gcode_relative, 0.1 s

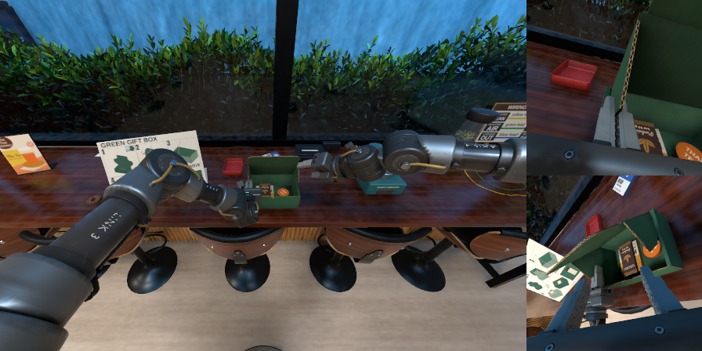R 630 -160 259, 62 51 -60, 3 -78 -63, 64. L 724 64 113, 99 1 -15, 1 -100 1, 2. Base. Head 0 40. Camera 135 0 651, 77 0 -64, 0 -100 0

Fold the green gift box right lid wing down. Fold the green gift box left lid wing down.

T1 G91 G1 X8.2 Y14.6 Z19.4 A5.4 B6.6 C-3.5 S64.0
T2 G91 G1 X0.0 Y0.0 Z0.0 A0.0 B0.0 C0.0 S0.0
